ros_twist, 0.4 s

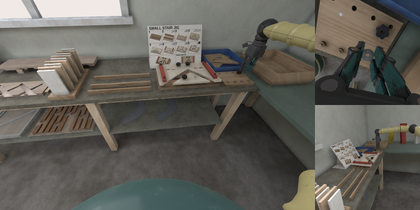R 864 -617 81, 0 -1 -100, 19 -98 1, 23. Base. Head -2 45. Camera 132 -5 494, 71 -3 -71, -4 -100 0

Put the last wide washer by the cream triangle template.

twist: {linear: {x: -0.020, y: 0.126, z: 0.059}, angular: {x: 0.00, y: 0.00, z: 0.57}}
gripper: {position: 0.019}
cmd_vel: {linear: {x: 0.000, y: 0.000}, angular: {z: 0.000}}
head: {pan: 0.00, tilt: 0.00}
